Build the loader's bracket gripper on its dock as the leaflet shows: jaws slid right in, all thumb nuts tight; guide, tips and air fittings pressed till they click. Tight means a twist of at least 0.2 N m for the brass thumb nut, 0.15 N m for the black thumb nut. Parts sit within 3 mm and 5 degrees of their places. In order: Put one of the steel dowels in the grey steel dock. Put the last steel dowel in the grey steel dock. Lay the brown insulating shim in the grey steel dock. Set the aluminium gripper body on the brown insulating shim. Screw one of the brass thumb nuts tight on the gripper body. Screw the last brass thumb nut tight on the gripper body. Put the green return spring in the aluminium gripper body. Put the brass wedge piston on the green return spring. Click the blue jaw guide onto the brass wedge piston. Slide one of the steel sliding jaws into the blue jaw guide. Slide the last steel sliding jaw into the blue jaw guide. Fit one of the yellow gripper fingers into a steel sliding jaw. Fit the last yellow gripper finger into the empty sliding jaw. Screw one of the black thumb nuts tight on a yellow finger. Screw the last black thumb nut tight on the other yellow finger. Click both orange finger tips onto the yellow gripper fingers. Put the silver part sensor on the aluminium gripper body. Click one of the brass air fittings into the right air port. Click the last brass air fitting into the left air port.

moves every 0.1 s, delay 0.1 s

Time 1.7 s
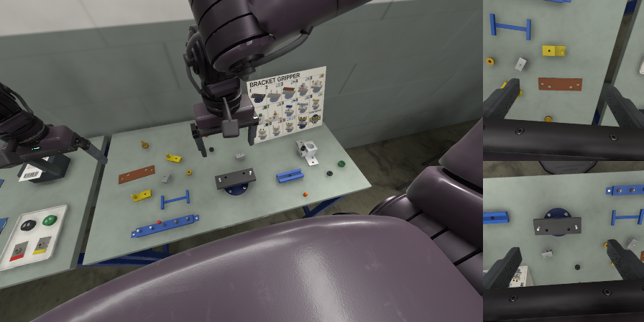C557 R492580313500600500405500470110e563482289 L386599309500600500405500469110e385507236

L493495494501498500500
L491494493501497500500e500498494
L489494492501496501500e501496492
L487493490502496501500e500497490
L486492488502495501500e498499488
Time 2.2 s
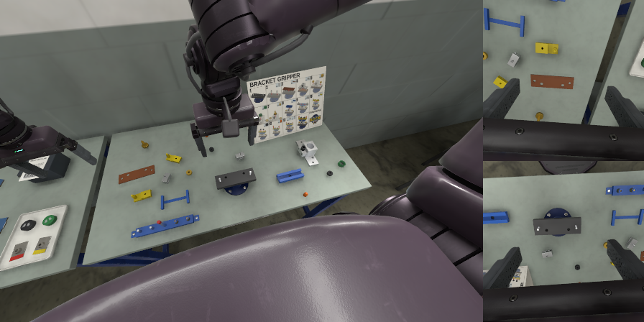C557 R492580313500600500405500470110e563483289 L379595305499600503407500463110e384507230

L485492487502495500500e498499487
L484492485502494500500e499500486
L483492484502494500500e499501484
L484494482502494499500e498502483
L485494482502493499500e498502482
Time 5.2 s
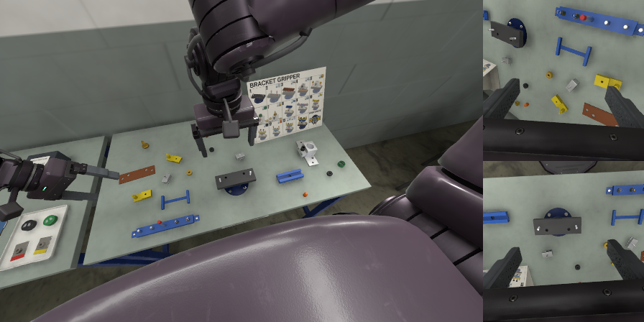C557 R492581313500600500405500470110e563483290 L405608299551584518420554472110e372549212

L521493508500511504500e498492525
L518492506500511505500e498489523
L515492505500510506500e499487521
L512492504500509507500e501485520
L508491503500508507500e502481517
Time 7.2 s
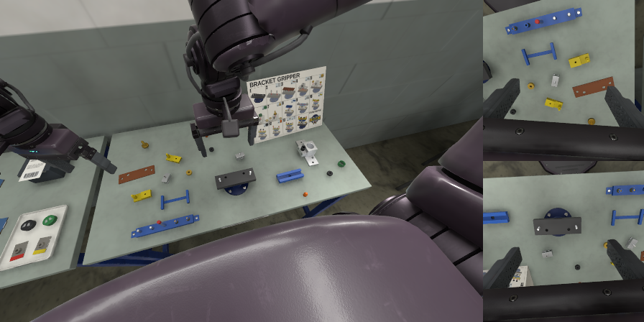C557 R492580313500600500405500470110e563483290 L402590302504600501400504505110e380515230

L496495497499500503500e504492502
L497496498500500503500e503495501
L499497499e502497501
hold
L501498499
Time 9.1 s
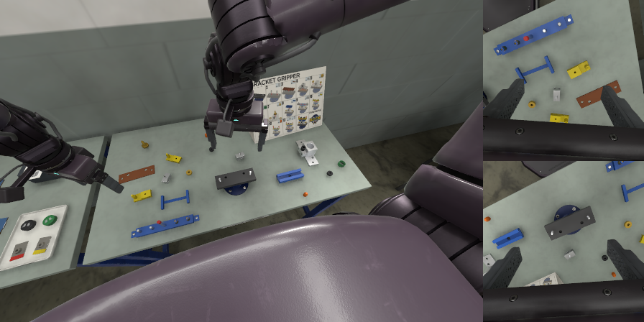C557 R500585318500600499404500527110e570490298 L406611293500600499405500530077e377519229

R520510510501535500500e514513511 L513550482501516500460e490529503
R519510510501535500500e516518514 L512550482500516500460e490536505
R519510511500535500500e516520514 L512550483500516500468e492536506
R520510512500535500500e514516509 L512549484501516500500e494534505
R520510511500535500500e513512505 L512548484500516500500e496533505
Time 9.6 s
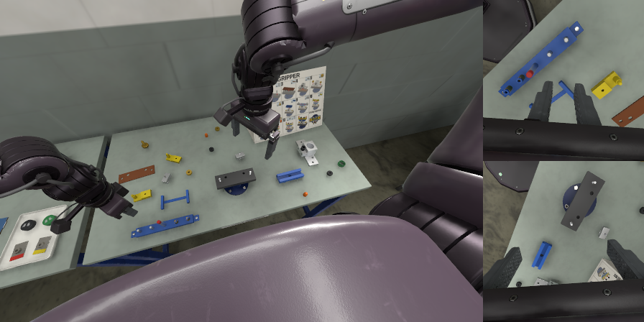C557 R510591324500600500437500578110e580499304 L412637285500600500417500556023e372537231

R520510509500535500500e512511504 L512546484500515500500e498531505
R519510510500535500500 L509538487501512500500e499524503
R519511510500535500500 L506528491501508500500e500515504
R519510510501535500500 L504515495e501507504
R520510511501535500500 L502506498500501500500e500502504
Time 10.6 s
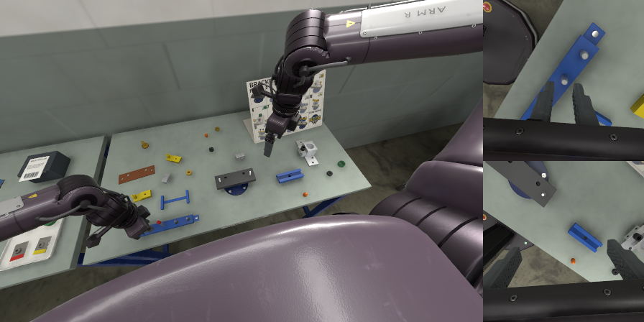C557 R530603337499600500563500577110e595513305 L416656280500600500429500571023e372549233

R519510510500535500500e507509499
R519510510500535500500
R518509510501534500500
R518511509500533499500
R517511509500531499500
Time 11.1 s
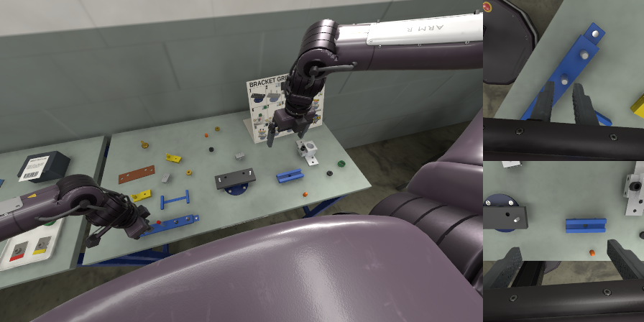C557 R540609343500600500598500522110e600519304 L416656280500600500429500571023e372549233

R512510507500523500500
R508509504500514500500
R504505501501507500500
hold
hold
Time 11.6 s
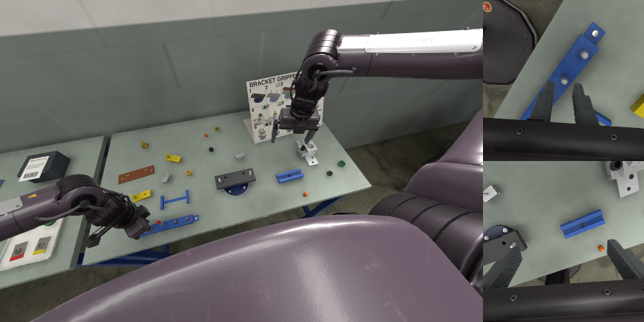C557 R544613345500600500600500496110e602523304 L415656280500600500429500571023e372549233

hold
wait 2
L499500499
R500499498
hold
hold
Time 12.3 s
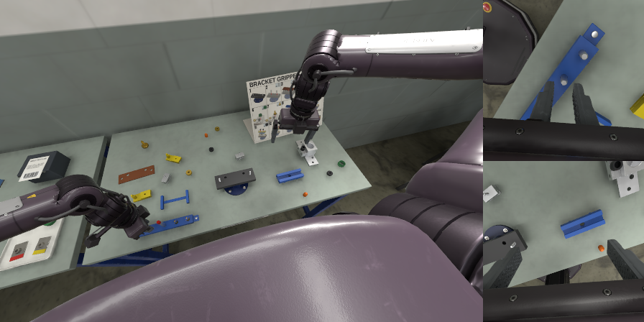C557 R544613345500600500600500496110e602523304 L415656280500600500429500571023e372549233

hold
L499505499
L498511498
L499514498
L500513499
L501509500e501508503
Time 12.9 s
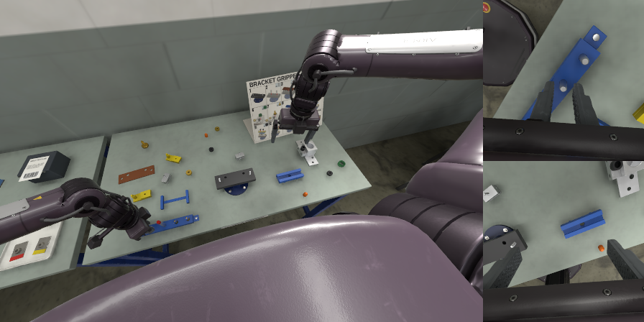C557 R544613345500600500600500496110e602523304 L415661279500600500429500571023e372551234

L500504499e500507499
L500501498e500504499
R501499498e497496501
hold
L500499500500500500476
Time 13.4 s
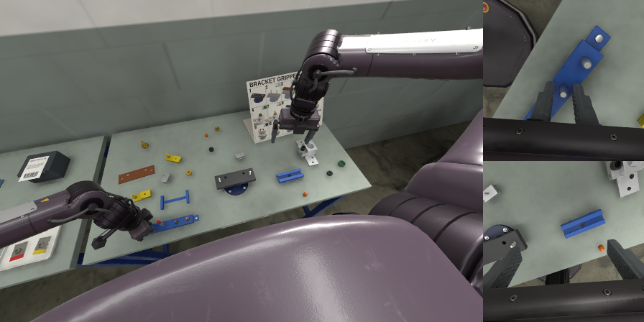C557 R544613345500600500600500496110e602522304 L415663280500600500429500571023e372553234

L500500499
hold
hold
hold
hold
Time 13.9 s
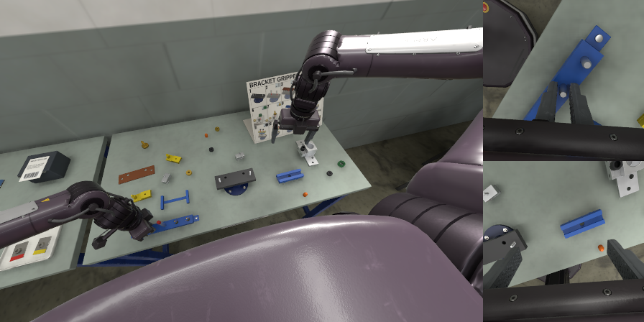C557 R544613345500600500600500496110e602522304 L415663279500600500429500571009e372553234

hold
hold
L500493499
L501485500
L503475501
L504467502500501500500
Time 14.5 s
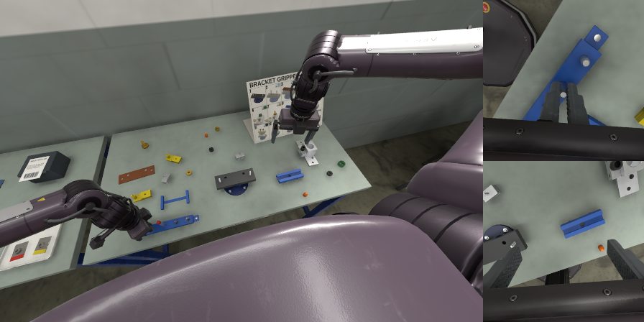C557 R544613345500600500600500496110e602522304 L415657280500600500429500571008e372551232

L508460504500502500500
L513457508500503500500
L524471516500505500500
L535488525499508500500e513491551
L541496529499509500500
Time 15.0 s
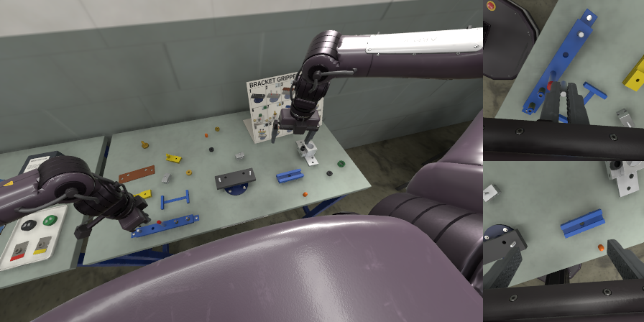C557 R544613345500600501600500496110e602522305 L426640288500600500436500577008e374545243

L542498529500509500500
L542498528501509500500
L542498527501509500500e531497547
L542498527501509500500e536488545
L540497528500508500500e538489540
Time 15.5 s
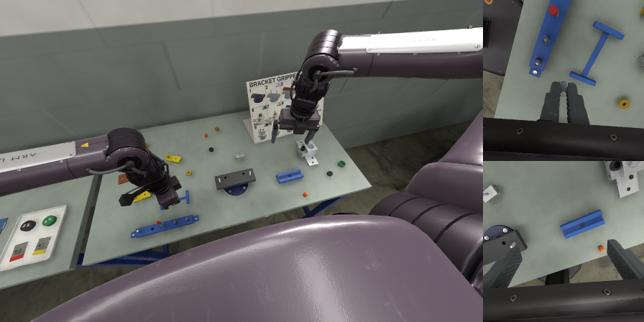C557 R544613345500600500600500496110e602522304 L447639302500600500449500586008e390542270

L540497529500508500500e538496535
L540498528500509499500e538500530
L540498527501509499500e541500527
L540498528501509500500
L539498527501509500500
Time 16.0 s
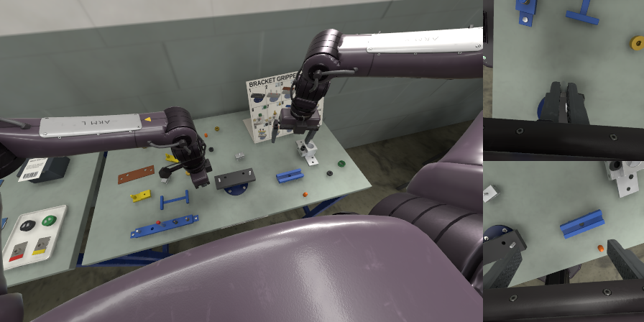C557 R544613345500600500600500496110e602522303 L471638320500600500465500594008e412541286

L536501524501508500500
L526507518501506500500
L515513510500503499500
L505511504500501499500
L500505500
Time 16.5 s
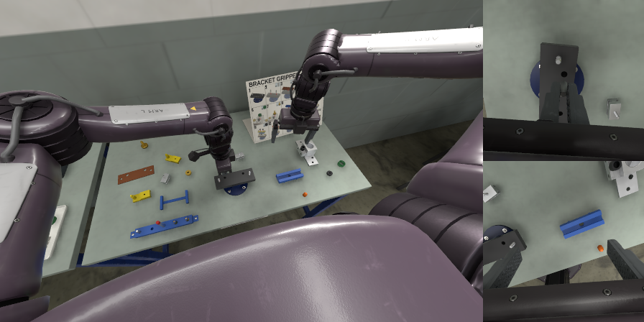C557 R543613345500600500600500496110e601522303 L483643329500600500474500597008e426545292

L499501498
hold
hold
hold
hold
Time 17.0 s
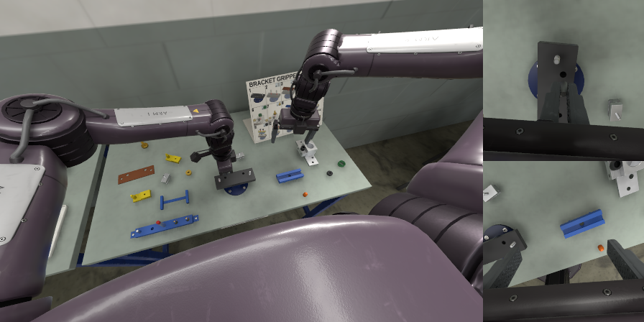C557 R544613345500600500600500496110e602522303 L484643329500600500474500597008e426545292

hold
L498499498
hold
hold
hold
L498504498
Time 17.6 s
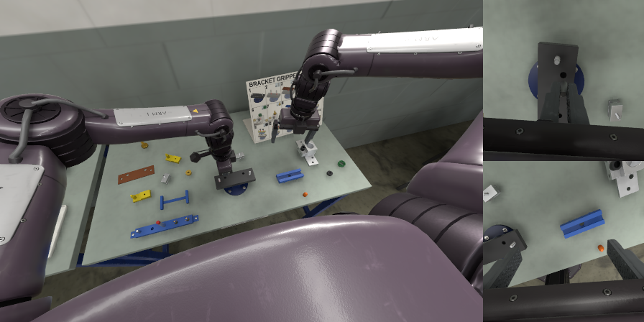C557 R544613345500600500600500496110e602522303 L483643329500600500474500597008e426545292

L497508498
L497509498
L498507498
L498506498
L499506498
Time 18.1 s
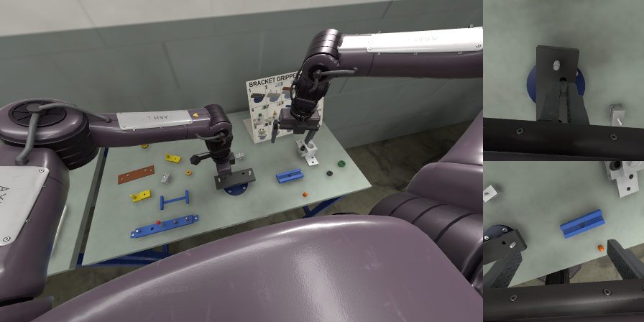C557 R544613345500600500600500496110e602522303 L483647329500600500474500597008e426548292

L500505499
L500505499
L499507499
L499509499
hold
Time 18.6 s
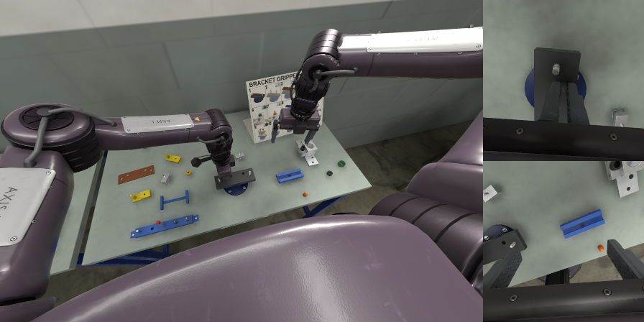C557 R544613345500600500600500496110e602522304 L482651329500600500474500597008e427550292

L499502499501500500500
hold
hold
L499502499500500500511
hold
hold
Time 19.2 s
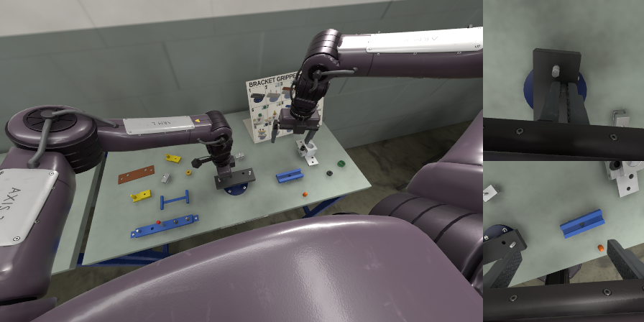C557 R544613345500600500600500496110e601522304 L482652329500600500474500597008e426550292

hold
hold
L500499498
hold
hold
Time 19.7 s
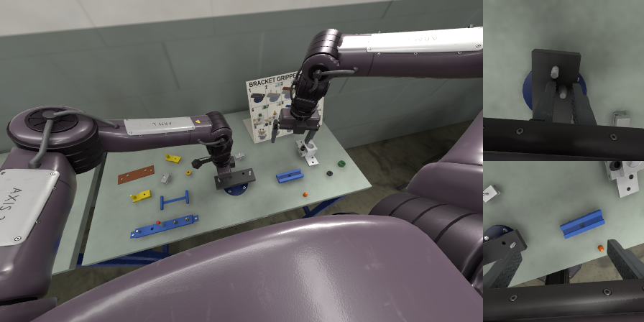C557 R544613345500600500600500496110e602522303 L483652329500600500474500597019e427550292

hold
hold
L499489499e501491502
L497479497
L488476490
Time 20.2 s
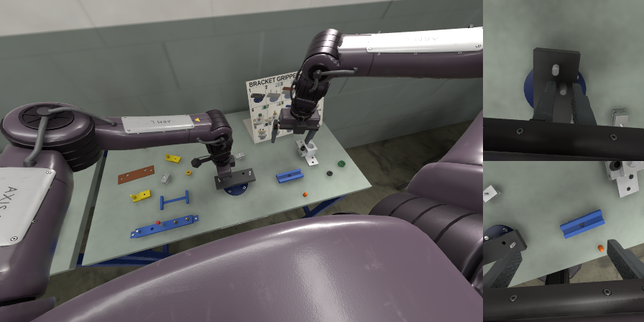C557 R544613345500600500600500496110e601522303 L482647328500600501474499597019e425547292

L476479483500500500504
L464488477
L456497471
L453501469e459495477
L454501469
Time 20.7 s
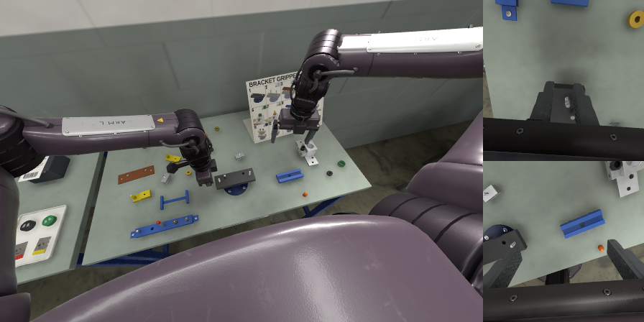C557 R544613345500600500600500496110e602522304 L463643316500600501474499597023e405542282

L456501469
L455501469
L454501470
L454501470e470496461
L454502469
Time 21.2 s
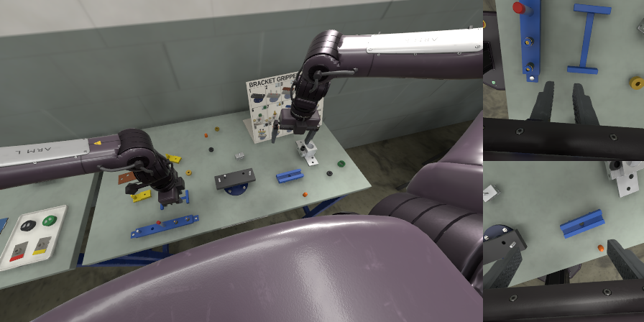C557 R544613345500600500600500496110e602522304 L438643299500600501474499597023e384540262

L455502470
L455504470
L456508470e481512448
L458514471e486517450
L462520474e491517456
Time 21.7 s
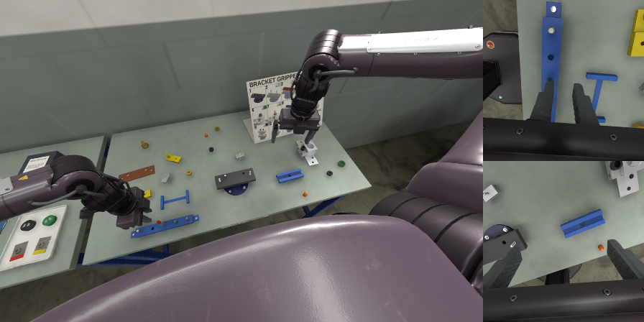C557 R544613345500600500600500496110e602522304 L412649282500600501474500597023e372545232

L470521480e496512469
L479517486e500507482
L490510493e500503494
L498505498e500501502
Le500500504
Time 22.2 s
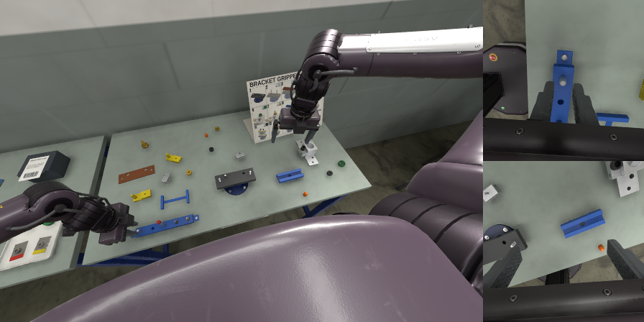C557 R544612345500600500600500496110e602522304 L404655277500600501474499597023e371549222

hold
hold
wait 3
L502500500
hold
hold
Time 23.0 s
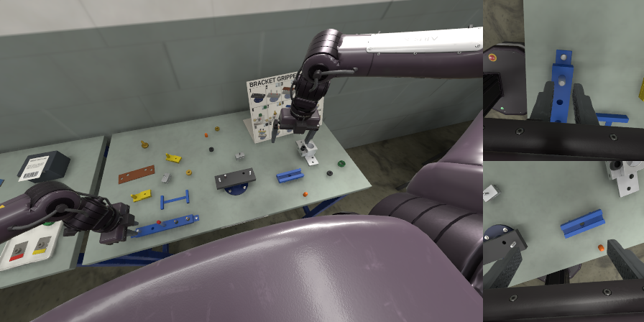C557 R544612345500600500600500496110e602522304 L404656277500600501474500597023e371549223

L500499499
hold
L500502498
L500508497499501500500
L499513497
L500514498e501508505
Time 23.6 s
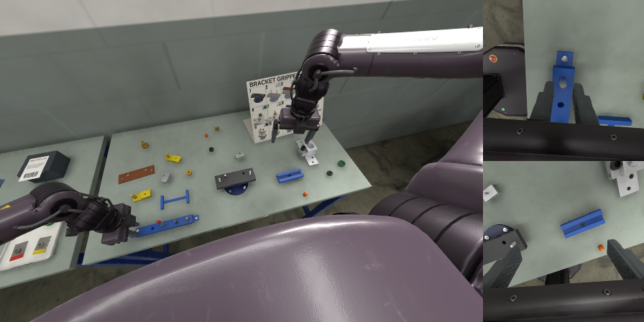C557 R544612345500600500600500496110e602522304 L404659277500600500475500597023e371550224

L500511498e500509501
L500507498
hold
L501500500
L501499500500500500476
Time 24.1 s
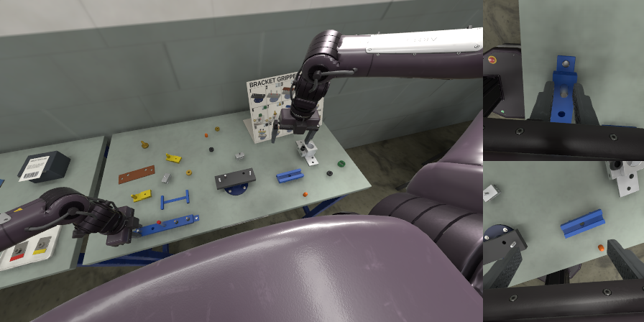C557 R544613345500600500600500496110e602522304 L404663277500600500475500597023e371552224

hold
hold
hold
hold
hold
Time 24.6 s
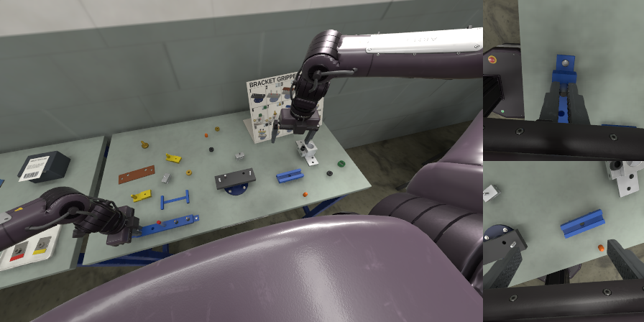C557 R544613345500600500600500496110e602522304 L404663277500600499475501597008e371552224

hold
hold
L500493499
L501485500
L508475503
L517468508
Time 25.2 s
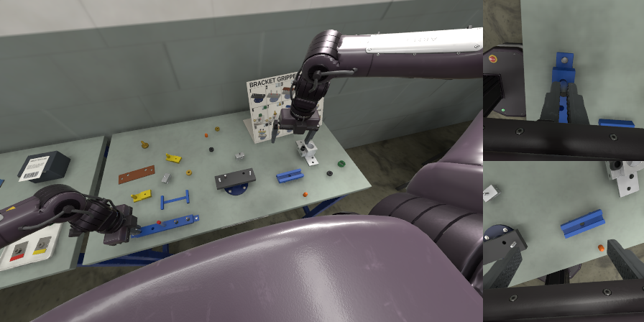C557 R544613345500600500600500496110e602522304 L405657277500600500475500597008e371551223

L527466514500499500500
L535467519
L540472523e509489548
L543479525
L546487526500499500500
